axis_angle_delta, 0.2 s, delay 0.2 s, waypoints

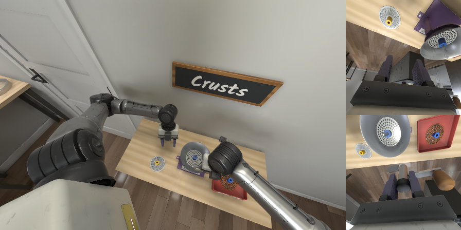R 378 65 1140, 0 0 -100, 71 -70 0, 29. L 294 274 1077, -23 -37 -90, 84 -54 0, 49. Base. Camera 195 61 1689, 28 48 -83, 86 -51 0

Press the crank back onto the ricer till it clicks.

right position: 1.6 5.1 -0.4; rotation: 0.14 -0.08 -0.99 3.0; gripper: 0.1
left position: -1.6 1.5 0.1; rotation: -0.17 0.99 -0.03 0.2
base: 0.0 0.0 0.0
